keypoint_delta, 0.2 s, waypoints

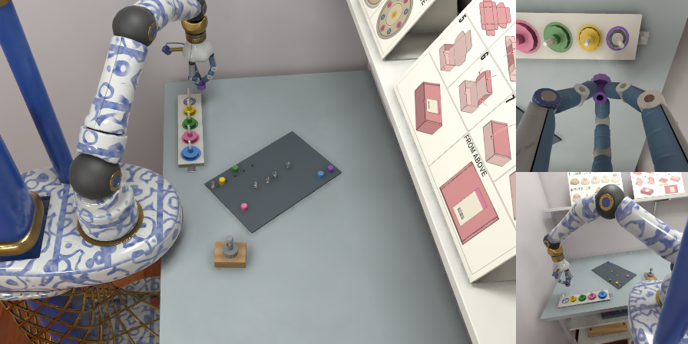R -176 1091 1316, 0 100 0, 40 0 92, 9, tips 0 -15 146, 10 6 146, -10 7 146. Base. Camera 1220, 0 76 65, 100 0 0

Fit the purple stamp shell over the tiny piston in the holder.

R466511519504501509496501492t500511495i486492492m513492492 B500500500
